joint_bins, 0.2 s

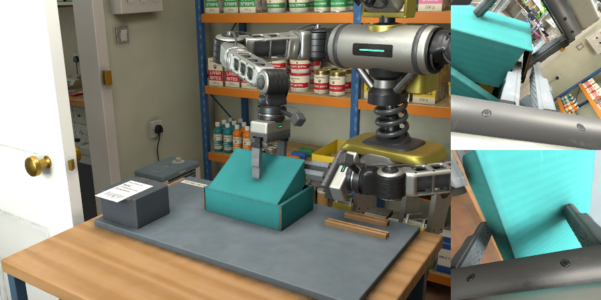R joints 92 22 -101 92 -94 77 -29, 471 -51 976, 11 2 -99, 98 17 11, 98. L joints 24 39 -48 97 -43 39 -63, 422 14 979, 17 -99 0, -84 -15 53, 13. Torso joints 472. Base. Camera 1377 749 1390, -66 -69 -29, -72 70 -4

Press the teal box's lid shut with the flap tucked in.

128 128 128 128 128 128 128 225 128 129 128 130 128 127 129 38 128 128 128 128
